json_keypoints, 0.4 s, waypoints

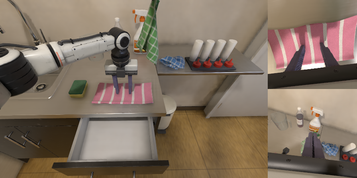R 681 -74 1289, 75 15 -64, 20 -98 1, 2. L 564 50 928, 0 0 -100, 0 -100 0, 50. Base. Head 0 46. Camera 151 0 1367, 70 0 -72, 0 -100 0
{"right": {"points": [590.4, -91.3, 1366.2, 678.5, -62.9, 1289.1, 682.9, -84.7, 1289.2]}, "left": {"points": [563.7, 50.6, 1048.4, 563.7, 15.2, 928.5, 563.8, 84.9, 928.2]}, "base": [0.0, 0.0, 0.000], "head": [0.001, 0.801]}

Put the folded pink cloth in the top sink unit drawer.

{"right": {"points": [590.4, -90.7, 1366.4, 678.4, -62.2, 1289.1, 682.9, -85.3, 1289.3]}, "left": {"points": [563.9, 49.6, 1045.6, 564.2, 18.3, 925.5, 563.8, 82.0, 925.8]}, "base": [0.2, 0.0, 0.000], "head": [0.001, 0.799]}
